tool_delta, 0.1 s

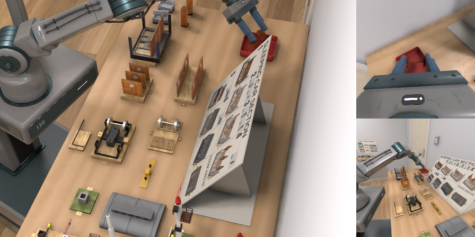R 237 1111 1266, 58 63 -51, -66 1 -75, 52. Camera 1190, -1 77 64, 100 1 0

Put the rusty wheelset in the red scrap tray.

R490501506500500500490
